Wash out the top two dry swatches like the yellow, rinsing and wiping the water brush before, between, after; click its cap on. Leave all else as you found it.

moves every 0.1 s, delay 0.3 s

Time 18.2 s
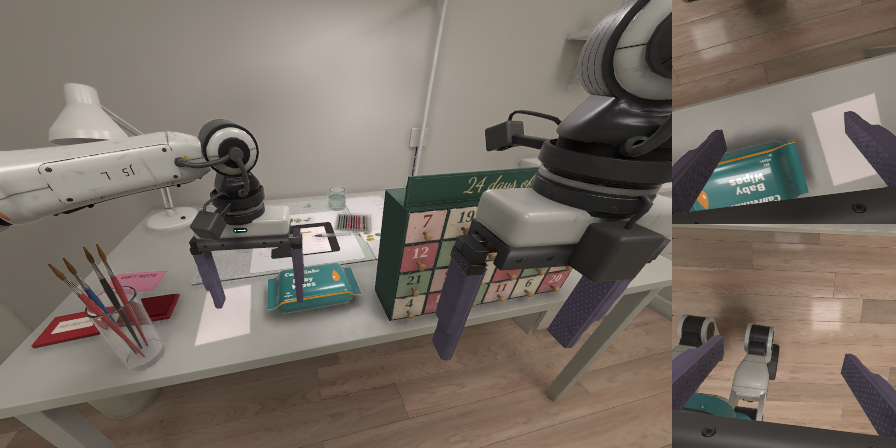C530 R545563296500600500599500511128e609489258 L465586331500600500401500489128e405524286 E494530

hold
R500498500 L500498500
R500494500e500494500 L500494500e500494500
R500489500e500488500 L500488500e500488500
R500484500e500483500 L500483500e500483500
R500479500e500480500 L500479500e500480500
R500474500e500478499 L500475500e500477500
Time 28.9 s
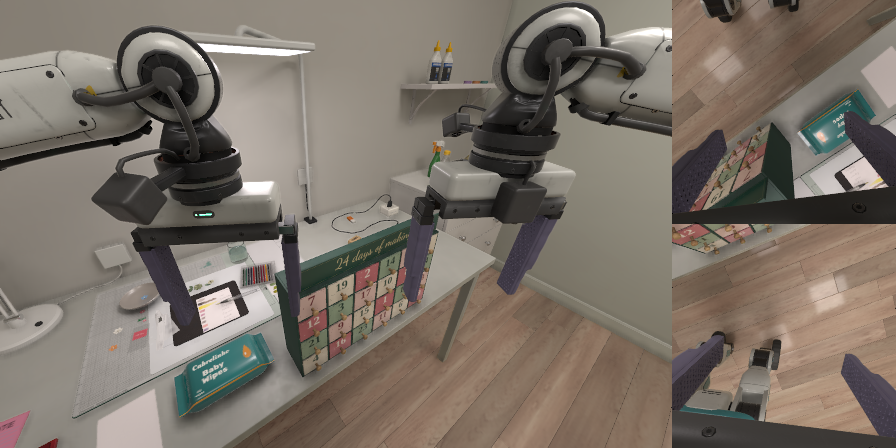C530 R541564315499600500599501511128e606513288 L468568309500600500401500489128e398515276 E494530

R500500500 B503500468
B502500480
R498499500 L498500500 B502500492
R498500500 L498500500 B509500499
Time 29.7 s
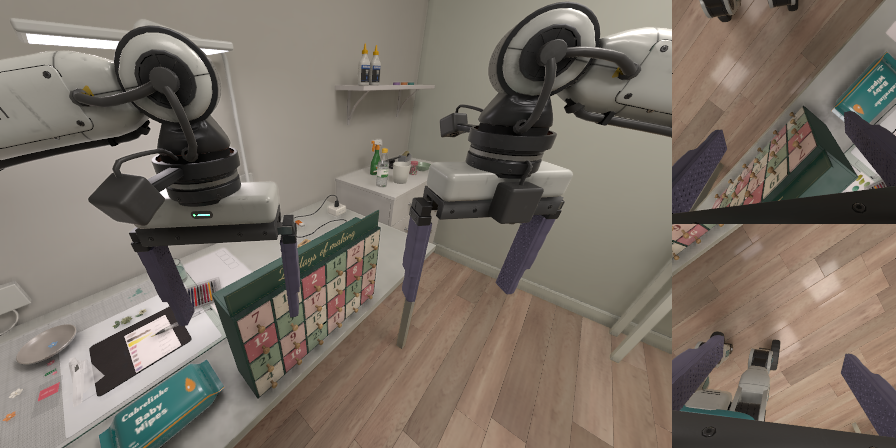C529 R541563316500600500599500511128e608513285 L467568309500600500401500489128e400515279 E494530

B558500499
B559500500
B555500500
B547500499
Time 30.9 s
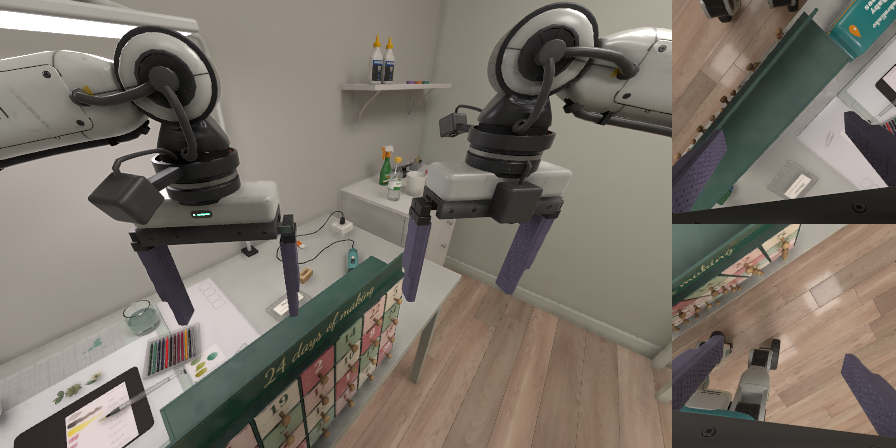C529 R541564316500600500599500511128e608513285 L467568309500600500401500489128e400515280 E494530

R499500501500499500500 B529501564
L499500499 B531502568
R499500500 B531502570
B530502567
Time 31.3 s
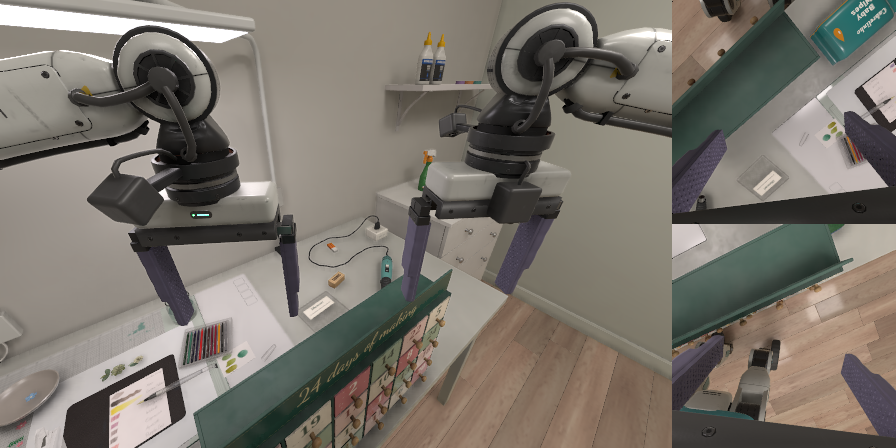C530 R540564316500600500599500511128e609513282 L467568309500600500401500489128e401515280 E494530

B527502560
B522501551
B517501539
L501499499 B511500525
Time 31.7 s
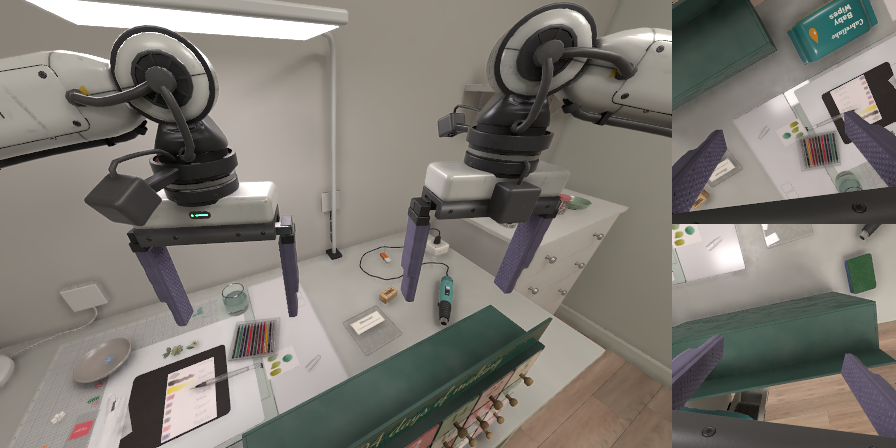C530 R540564316500600500599500512128e609513282 L467568309500600500401500489128e401515280 E494530

R502499499 B504500511
L502500499
hold
L500500500
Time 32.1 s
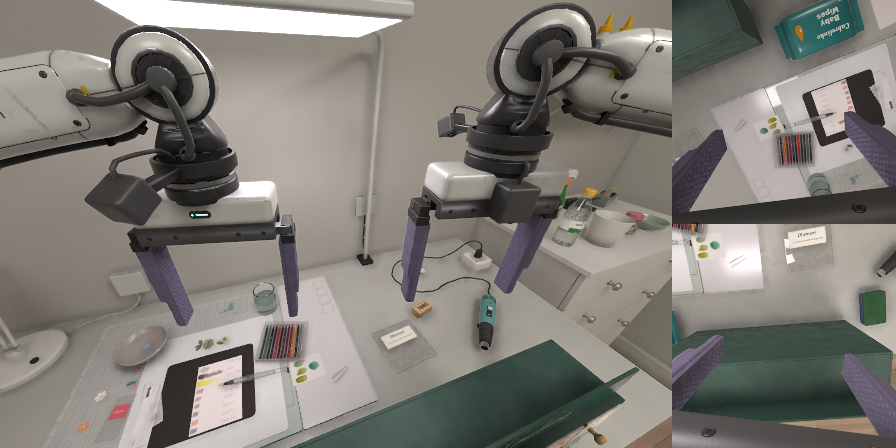C530 R540564316500600500599500512128e608513285 L467568309500600500401500489128e400515279 E494530

R500501501500501500500
hold
hold
E501501
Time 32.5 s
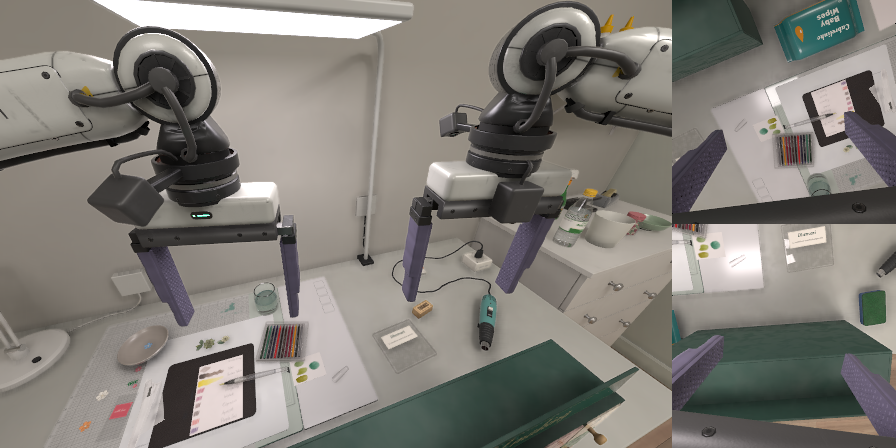C530 R541563316500600500599500511128e608513286 L467568309500600500401500489128e400515279 E494530

E517512
E544531
E574552
E590563
E584559
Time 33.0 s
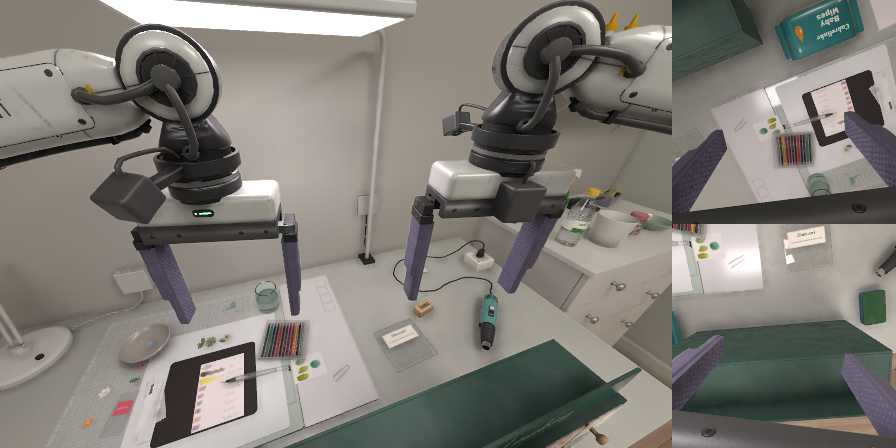C530 R542563315500600500600500509128e609513284 L469568309500600500400500491128e401515281 E495531

E558541
hold
hold
hold
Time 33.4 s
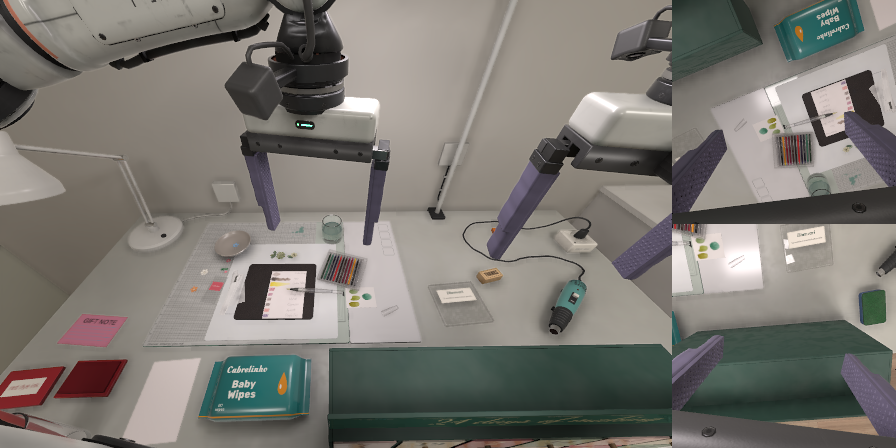C544 R568559298500600500597500475128e620508246 L497563317500600500403500524128e423510313 E515544

hold
hold
hold
L499505503500496500460
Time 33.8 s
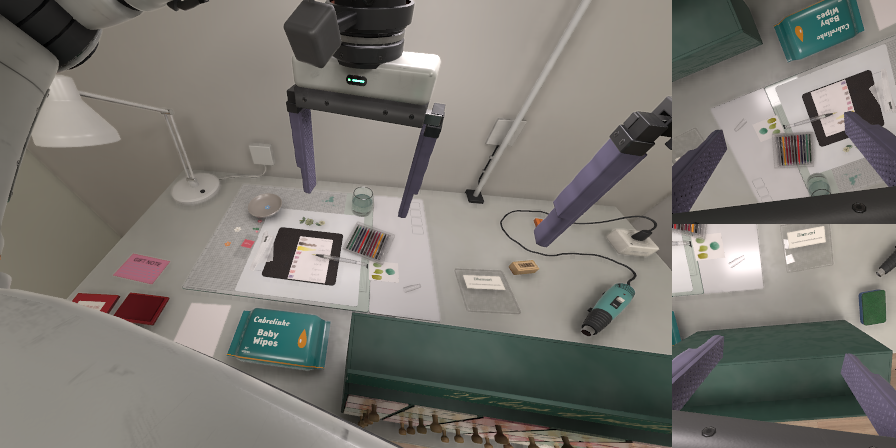C548 R574558291500600500594500465128e621507234 L505562318500600500406500535128e432509321 E521549

L498511506500491500460
L497517509500487500460
L496522511500483500460
L496524511500482500460
L496523512500482500460
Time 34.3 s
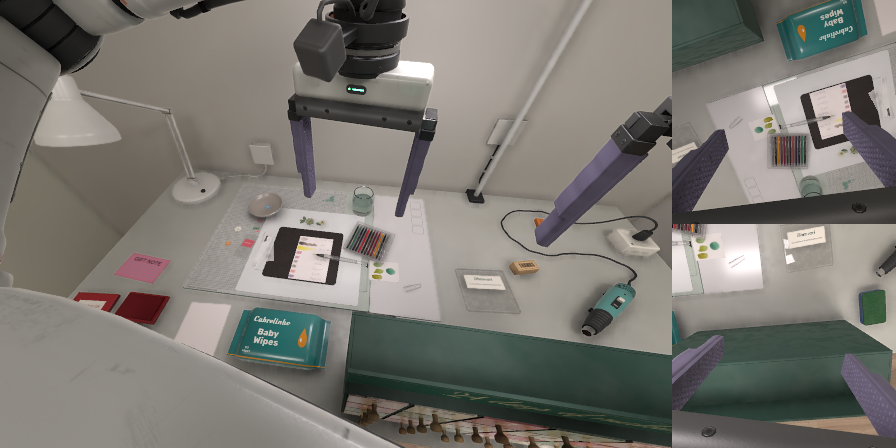C548 R574558291500600500594500465128e621507234 L505565319500600500403500526113e431510322 E521549

L496523512500481500460
L496523512500481500460
L496523512501482500460
L496523512501482500471
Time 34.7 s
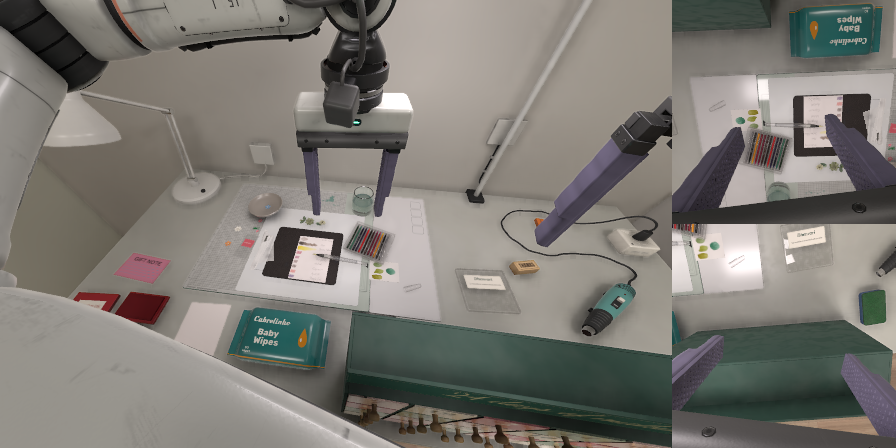C548 R574558291500600500594500465128e621507234 L503576325500600500400500498077e429515323 E521549

L496523512500482500500e496507501
L497524512500482500500e497506501
L497523512500482500500
L496523512500482500500
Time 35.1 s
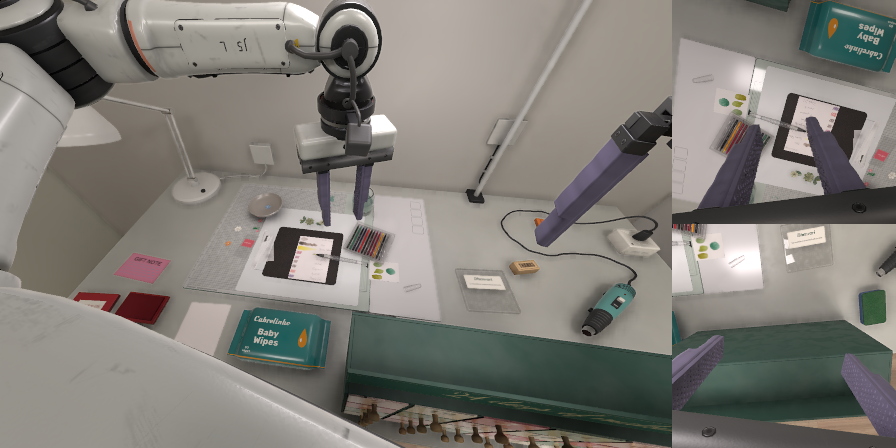C548 R574558291500600500594500465128e621507234 L501586330500600500405500470044e427519324 E521549

L496523512501481499500
L496523512501481499500
L495524512500482500500
L496523512500482500500
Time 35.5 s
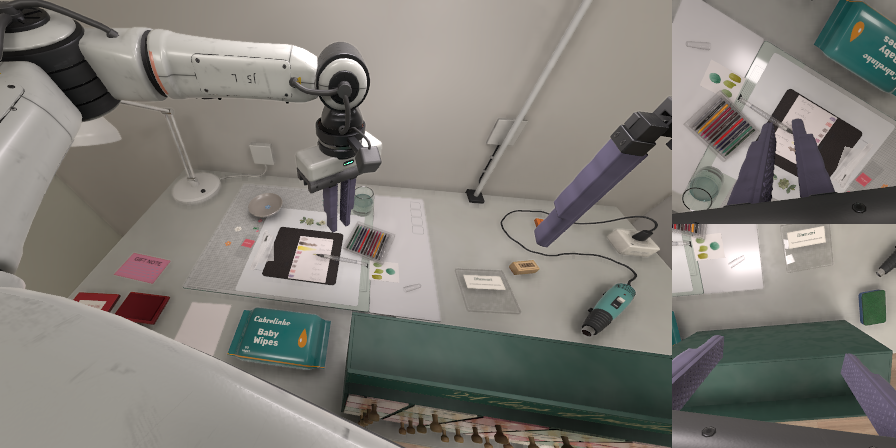C548 R574558291500600500594500465128e621507234 L499597335499600500417499444019e426523324 E521549

L496523512500482500500
L496523512500482500500
L497523512501482500500
L497523512501482500500
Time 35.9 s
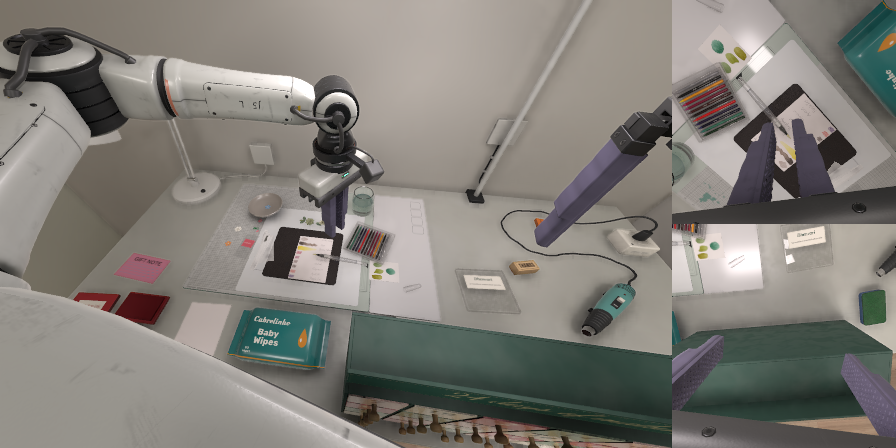C548 R574558291500600500594500465128e621507234 L498607341500600500437500423019e425528325 E521549

L496523511500482500500
L496523511500482500500
L497519510501485500500
L498512507501490500500
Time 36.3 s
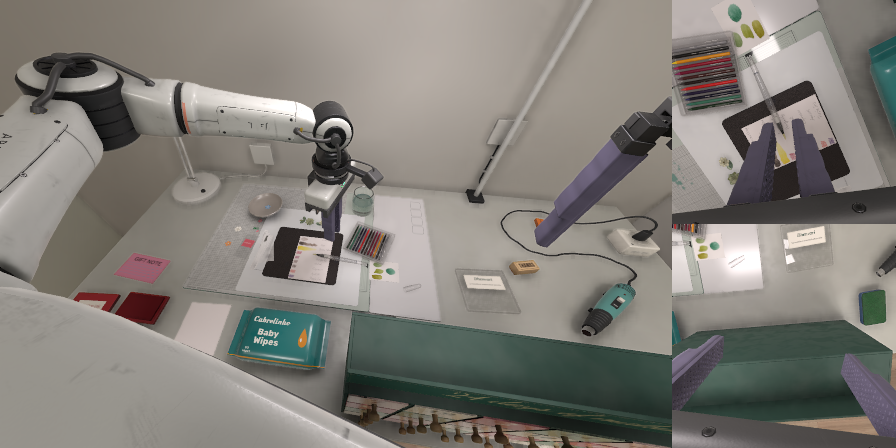C548 R574558291500600500594500465128e621507234 L496618346500600500461500408019e426533326 E521549

L499506503500495500500
hold
hold
hold
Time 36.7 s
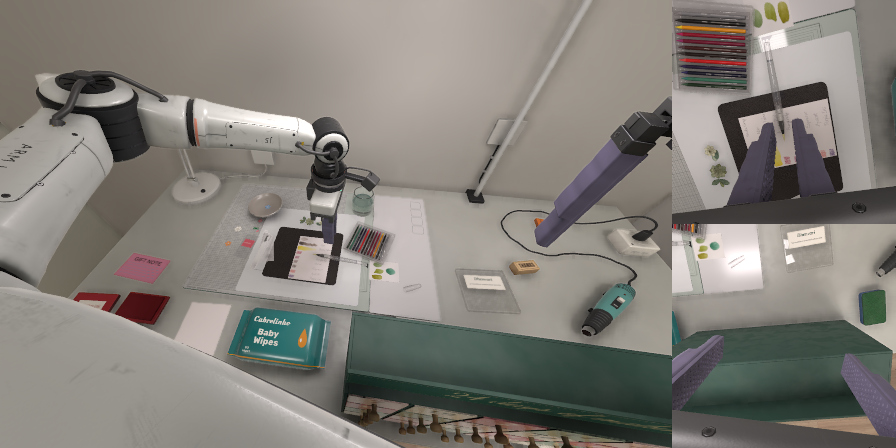C548 R574558291500600500594500465128e621507234 L495625349499600500480500402019e427537326 E521549

L500507501e501500501
L500516502e502503500
L500526503500500499500
L501535504
L501538504
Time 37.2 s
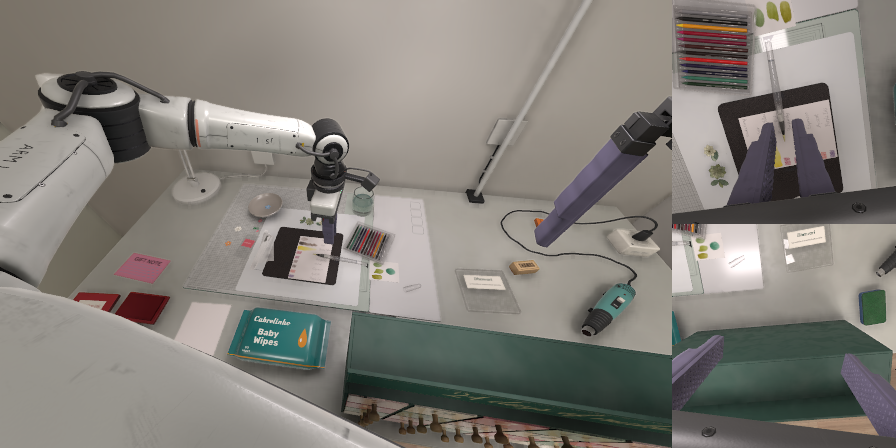C548 R574558291500600500594500465128e621507234 L495626350500600500481500402019e427537326 E521549

L501535503501500500500
L500527502
L499519501
L500514500
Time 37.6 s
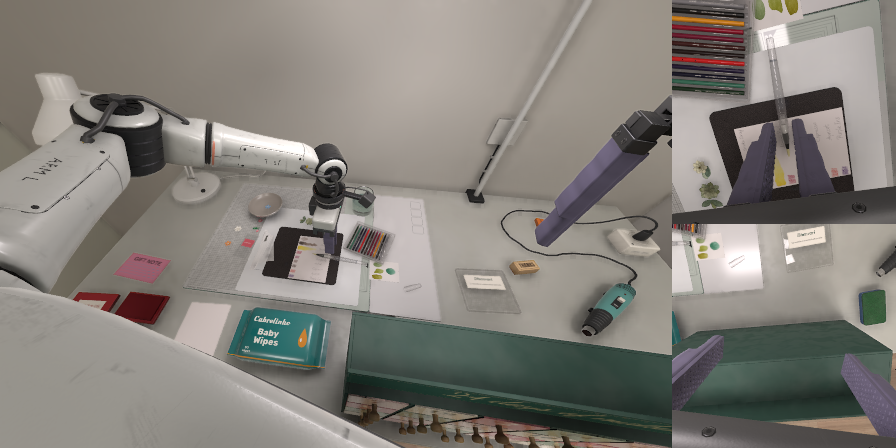C548 R574558291500600500594500465128e621507234 L495640351500600499481499402019e430544326 E521549

L500511500
L500506500
hold
hold
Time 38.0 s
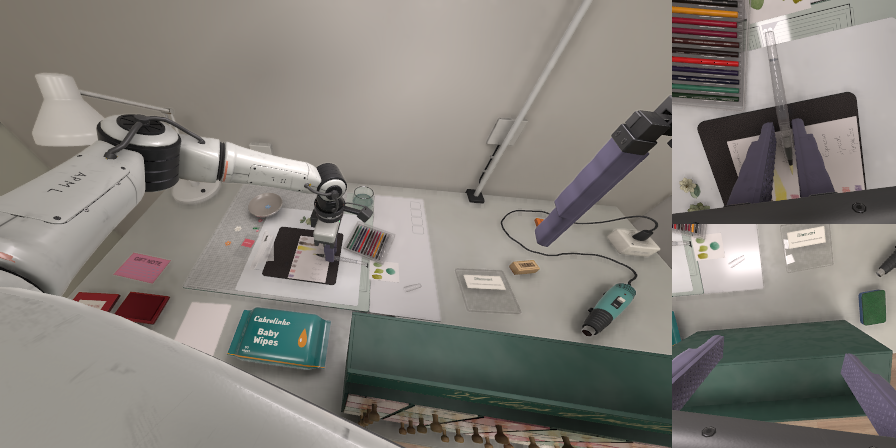C548 R574558291500600500594500465128e621507234 L495650352500600500481500402019e432549326 E521549

L500500500500500500497
hold
L500500500500500500496
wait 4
L500500500500500500497
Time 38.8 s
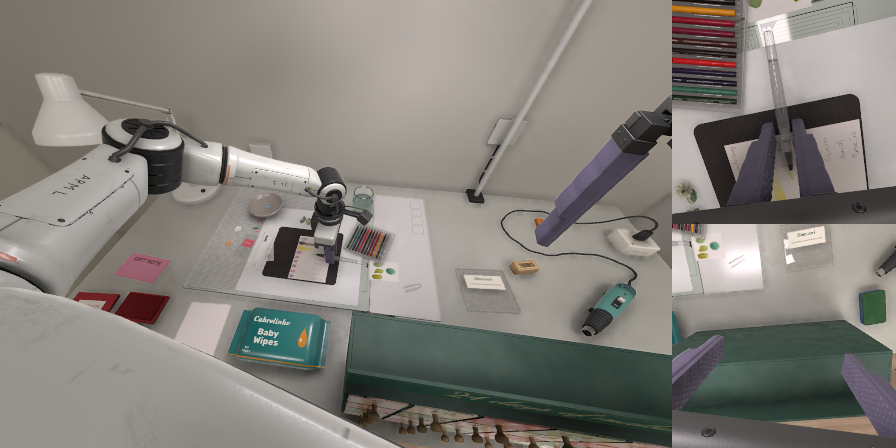C548 R574558291500600500594500465128e621507234 L495652352500600500481500402019e433550326 E521549

hold
L500500500500500500497
hold
hold
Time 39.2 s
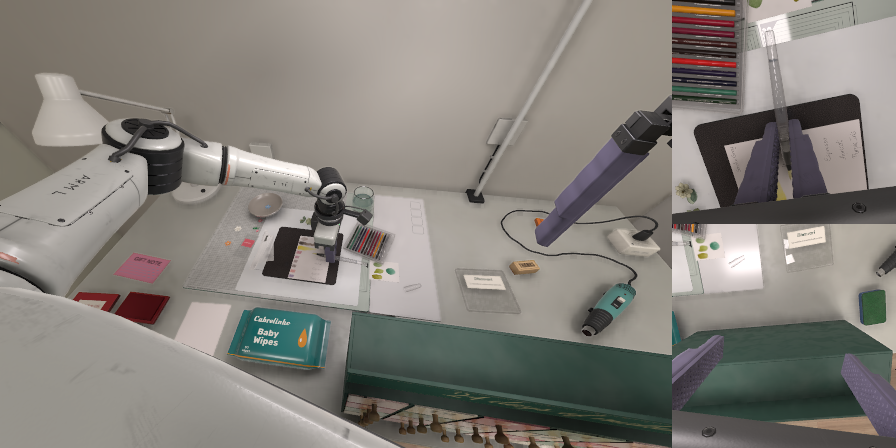C548 R574558291500600500594500465128e621507234 L495652352500600500481500402012e433550326 E521549

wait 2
L500492500
L501483501500499499500
L505473507500498496500
L510467512500497492500
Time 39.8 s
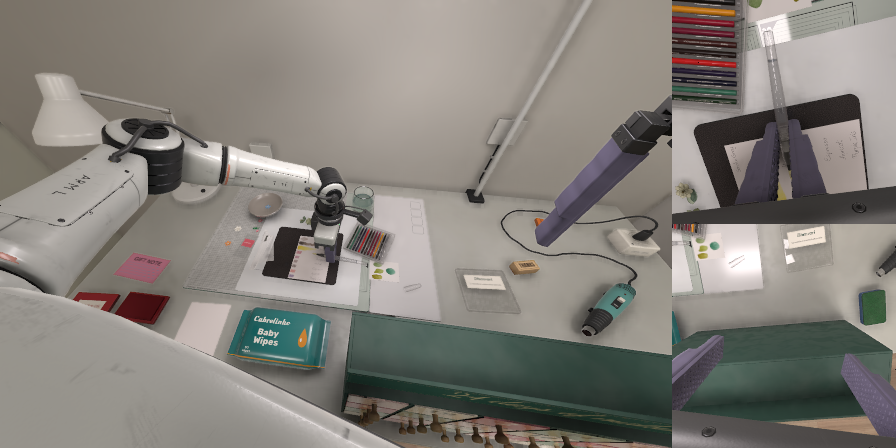C548 R574558291500600500594500465128e621507234 L495652352500600500481500402011e433550326 E521549

L514471518500495488500
L517479522500494485500
L518483525501493484500
L518485526501493484500
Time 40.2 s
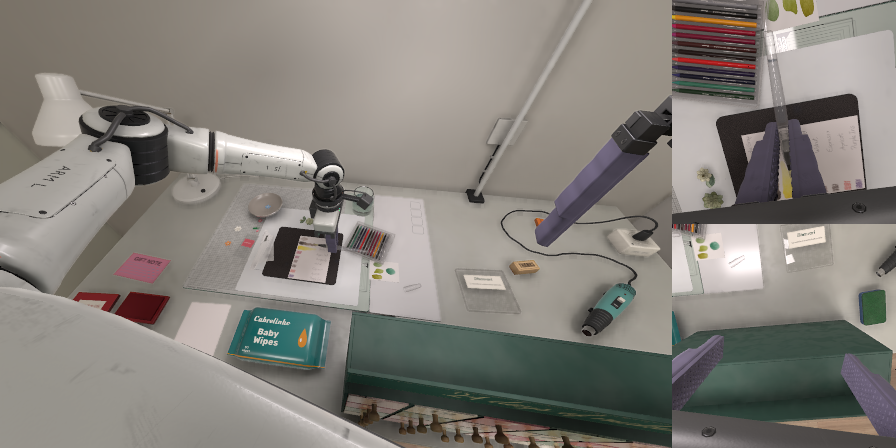C548 R574558291500600500594500465128e621507234 L497641355507600501484502401011e429546326 E521549

L517486525501493484500
L516485525501493484500
L516485525501493483500
L516486524501493483500
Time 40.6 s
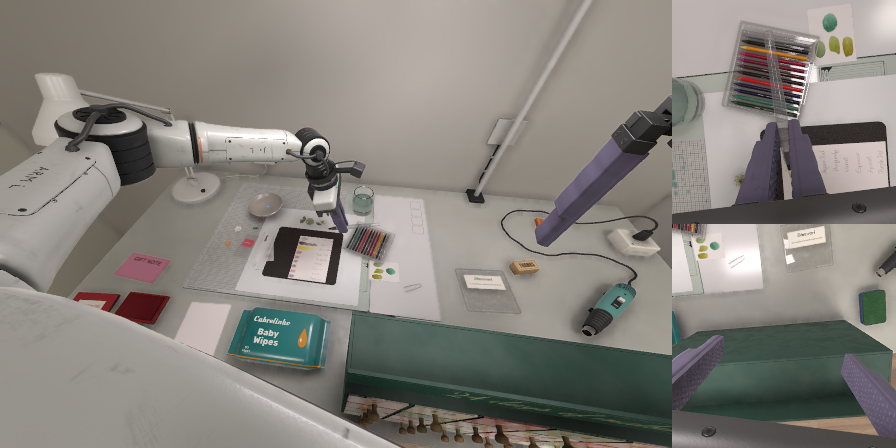C548 R574558291500600500594500465128e621507234 L505632365529595504494506400011e424547325 E521549

L515486524501493484500
L515485524501493484500
L514486524501493483500
L514487524501493483500
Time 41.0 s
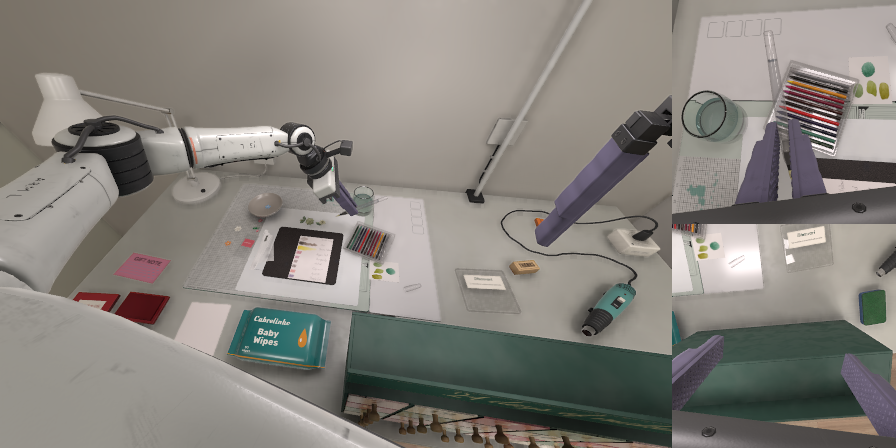C548 R574558291500600500594500465128e621507234 L512626376552585509507507400011e421551323 E521549

L514488525501493484500
L515489526501493485500
L519494530501492486500
L521499531502491488500
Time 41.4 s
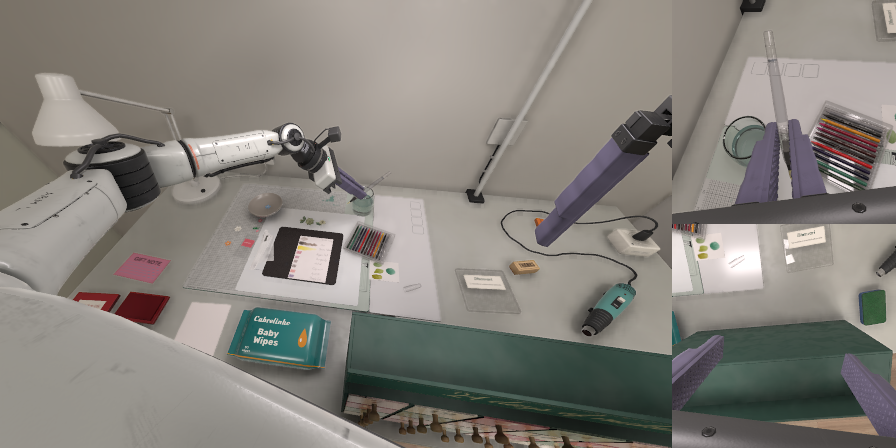C548 R574558291500600500594500465128e621507234 L518619387570569517519504402011e421557322 E521549

L518502524501492492500
L512503516501495496500
L506501508
L502501503500499500500
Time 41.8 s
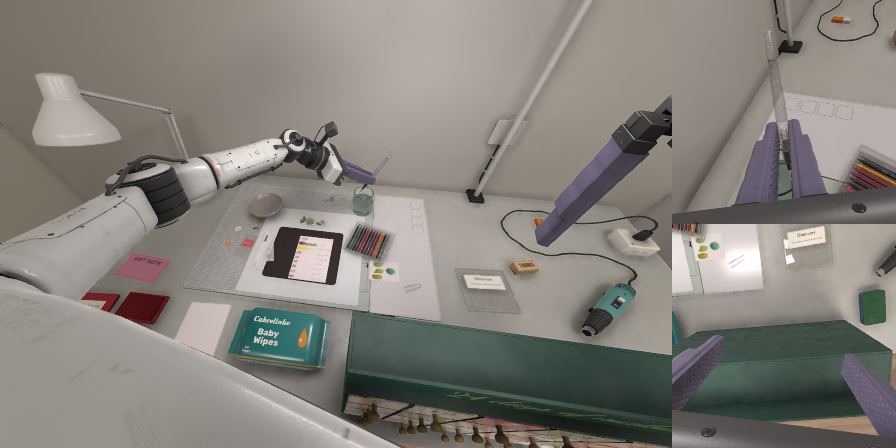C548 R574558291500600500594500465128e621507234 L526616400581553527531501405011e430565321 E521549

L501500501500499500500
hold
hold
L498505499
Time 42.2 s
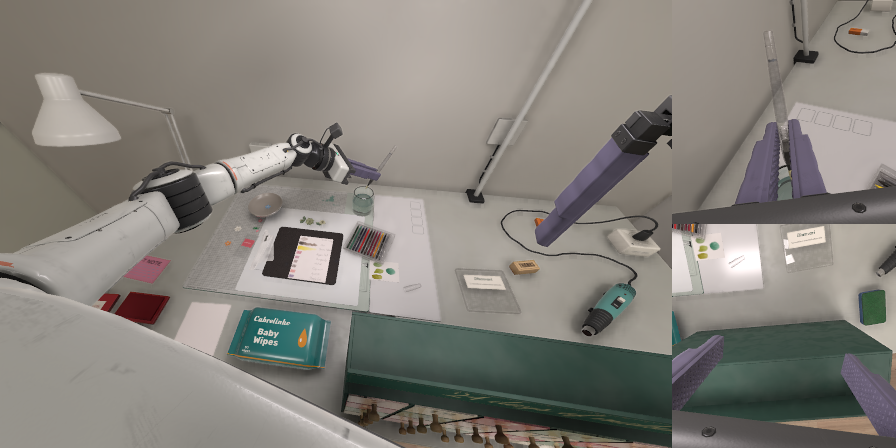C548 R574558291500600500594500465128e621507234 L529617405581550531536500407011e437567321 E521549

L496511499
L494516499
L493520497
L492522497
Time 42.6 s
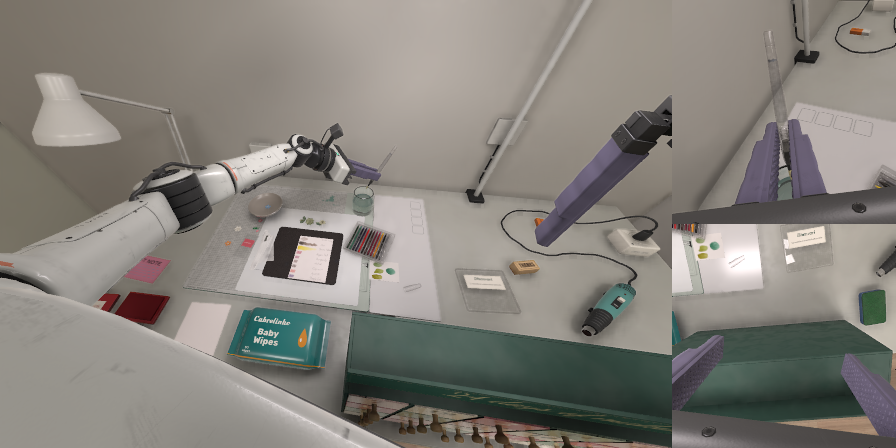C548 R574558291500600500594500465128e621507234 L529618405581550531536500407011e437567321 E521549

L492522498
L494518498
L496513498502501501500
L498506500510506504500
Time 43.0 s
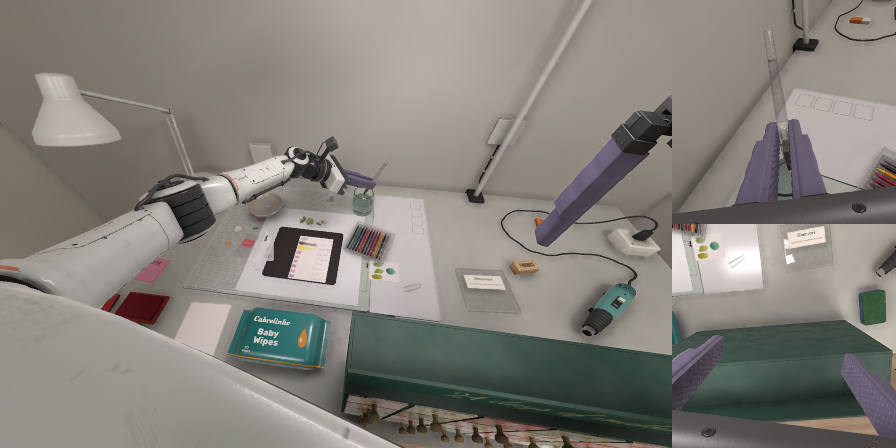C548 R574558291500600500594500465128e621507234 L526627404581550531536500407011e437572319 E521549

L499502500515509506500
L500500500503501501500
L499500500486491495500
L500500500478487492500
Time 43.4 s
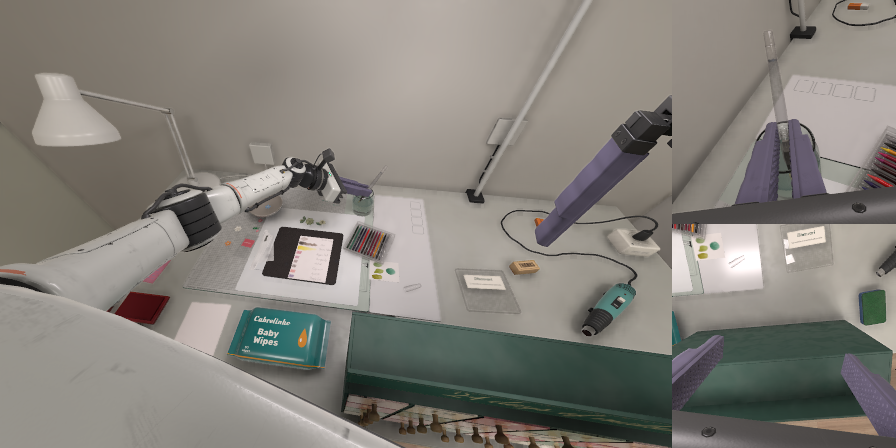C548 R574558291500600500594500465128e621507234 L524632403581550531532507406011e439574318 E521549

L501499500480488492500
L501500500497498499500
L499500500514509505500
L500500500522514508500
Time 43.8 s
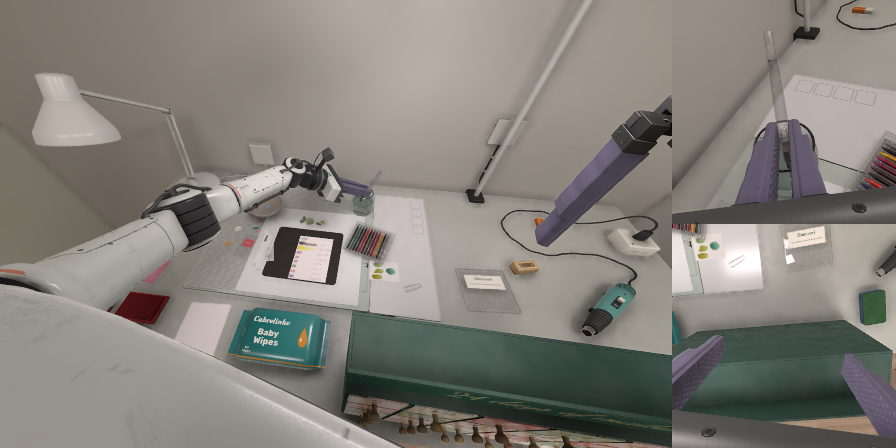C548 R574558291500600500594500465128e621507234 L524632403581550531539494408011e439574318 E521549

L500501500520512508500
L500500500503502501500
L499500500486491494500
L500500500478486492500
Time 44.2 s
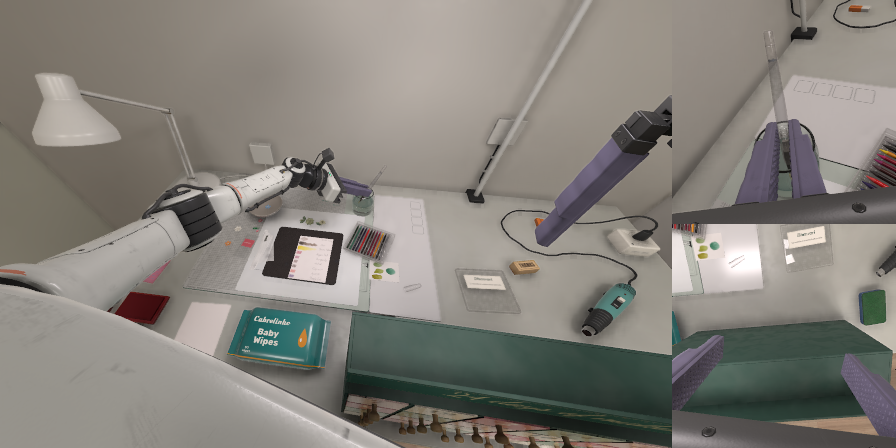C548 R574558291500600500594500465128e621507234 L524632403581550531532507406011e439574318 E521549

L500500500480488493500
L500499501497498499500
L500500500514509505500
L500500500522513508500
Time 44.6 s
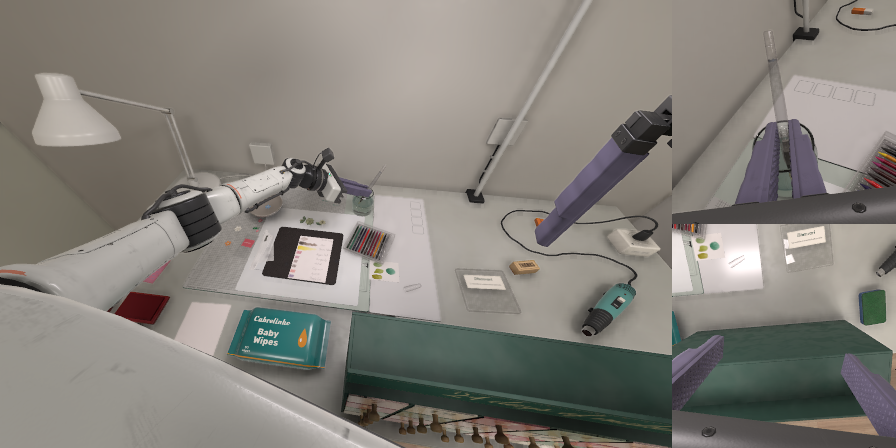C548 R574558291500600500594500465128e621507234 L524633403581550531539494408011e439574318 E521549

L500500500520512508500
L500500500503502501500
L500500500486491494500
L500500500478487492500
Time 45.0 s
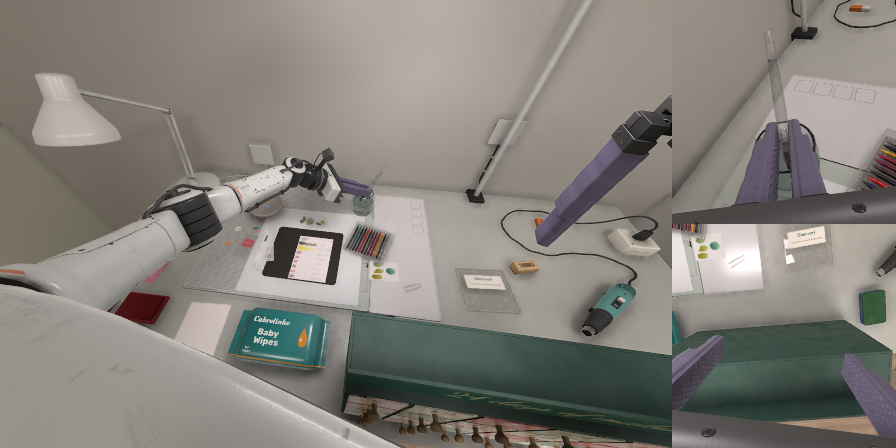C548 R574558291500600500594500465128e621507234 L524632403581550531533507406011e439574318 E521549

L500500500480488493500
L501500500497498499500
L500499500513508505500
L502492501512507504500
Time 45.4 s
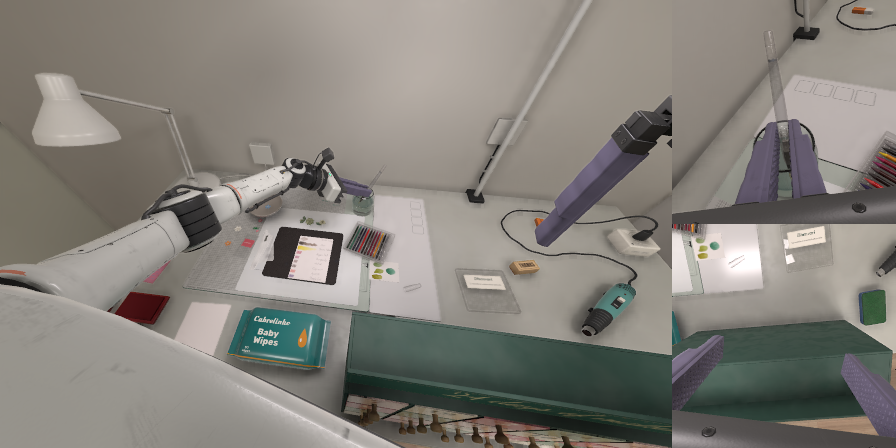C548 R574558291500600500594500465128e621507234 L524633403581550531539494408011e439574318 E521549

L504484502
L507474502e492485508
L508468502500501500500
L500469497500503502500
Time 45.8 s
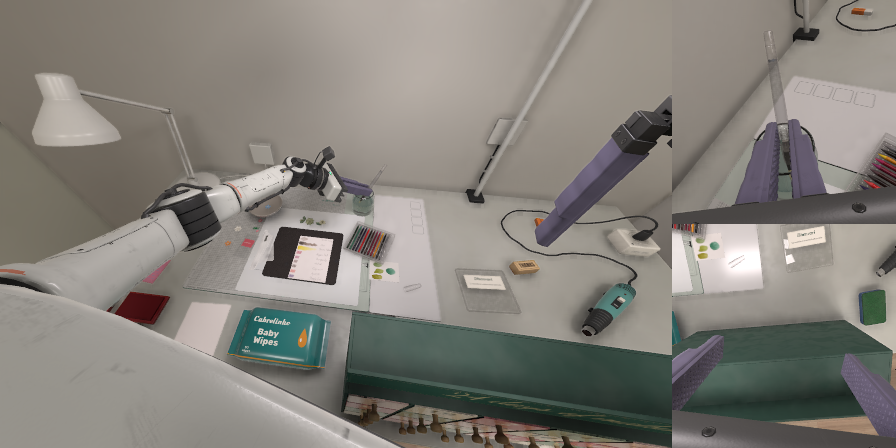C548 R574558291500600500594500465128e621507234 L524631403581550532537500407011e438574318 E521549

L489477489499505504500
L474490481499508505500
L464502475499509506500
L459511473499509506500
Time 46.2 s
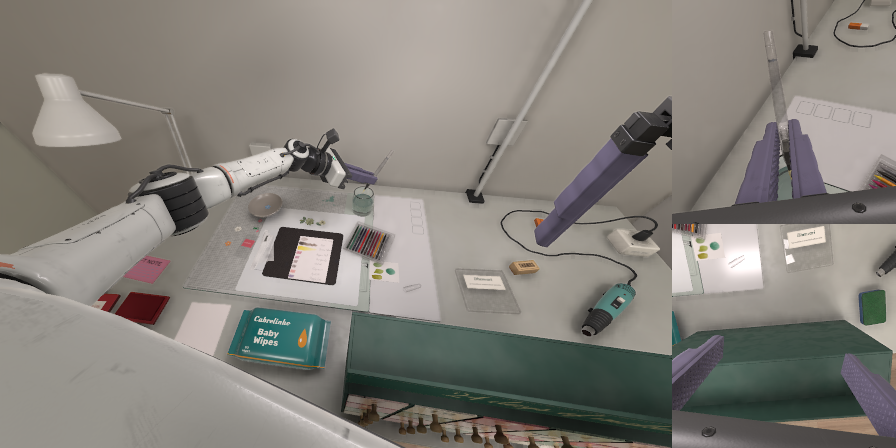C548 R574558291500600500594500465128e621507234 L526619403581551530534501406011e433567321 E521549

L458515473499508505500
L459517473499507504500
L459517473499507504500
L459518474499507505500
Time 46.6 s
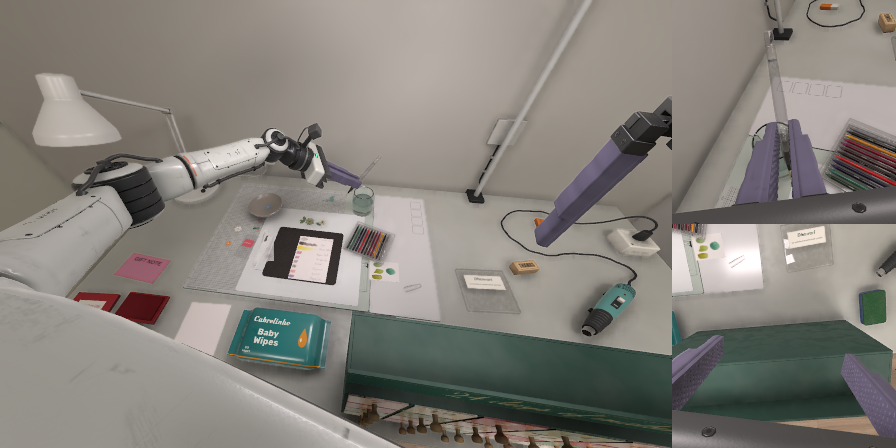C548 R574558291500600500594500465128e621507234 L512618393579558520523502403011e418563319 E521549

L458518474499507505500
L458518473499507504500
L459517473499507504500
L459517474499507505500
